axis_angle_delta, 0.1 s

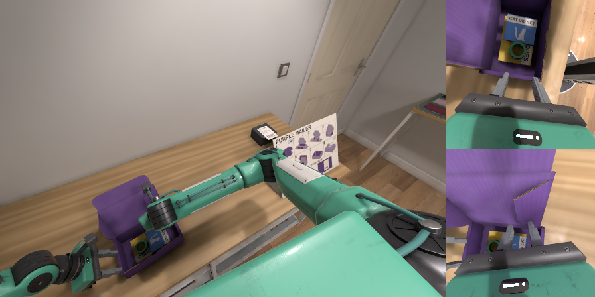R 500 102 111, 53 28 -80, 45 -89 -2, 32. L 393 250 75, 10 -46 -88, -98 -21 -1, 50. Base. Head -23 45. Camera 126 -31 749, 65 -28 -70, -39 -92 0

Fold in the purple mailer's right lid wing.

right position: -2.0 -1.8 0.7; rotation: 0.13 0.78 0.61 0.4
left position: 0.0 0.1 -1.5; rotation: 0.97 0.25 -0.02 1.4; gripper: 5.0
base: 0.0 0.0 0.0
head: 0.1 0.0
